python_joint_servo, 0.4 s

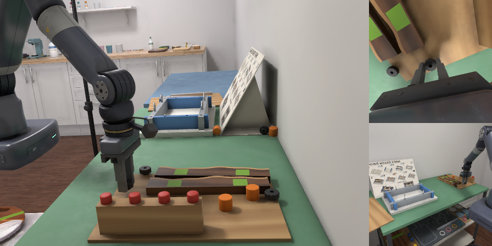R joints 27 53 78 0 49 -19, 508 -231 38, -1 1 -100, -15 -99 -1, 29. Torso joints 509. Base. Camera 736 -913 379, -12 95 -28, 99 10 -7
arm.servo_j([0.478, 0.927, 1.367, 0.006, 0.855, -0.333])
arm.gripper.move(0.029)
torso.move(0.509)
base.move(0.000, 0.000, 0.000)

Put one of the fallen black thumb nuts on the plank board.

arm.servo_j([0.475, 0.950, 1.375, 0.000, 0.817, -0.326])
arm.gripper.move(0.001)
